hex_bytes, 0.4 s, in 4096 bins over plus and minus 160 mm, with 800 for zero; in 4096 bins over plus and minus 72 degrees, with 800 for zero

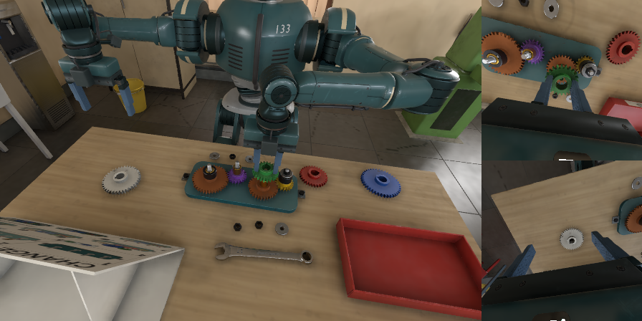R -325 320 514, 0 100 0, 99 0 -15, 110. L 73 402 396, 1 100 1, 99 0 -16, 35. Base. Camera 502, 2 69 72, 100 -3 0

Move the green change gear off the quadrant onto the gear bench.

80080080080080080000083C8117DF800800800C54800800800
